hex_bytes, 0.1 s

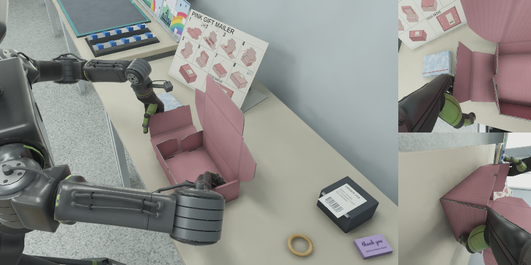R 56 900 723, 71 66 23, -42 14 90, 4, tips 13 35 123, 21 55 122, 4 54 125, -12 54 120, -27 53 108. L -168 843 978, -18 88 -43, -41 -47 -78, 56, tips 15 -12 124, 21 -82 126, 4 -82 125, -13 -82 122, -28 -84 109. Base. Camera 1733, 0 66 75, 100 1 0

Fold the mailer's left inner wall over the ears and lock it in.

800800800800800800FFF80080080080080080080080080080080080080080080081D8297E492F7A99486CA800800800800800800800800800800800800800800800800800800
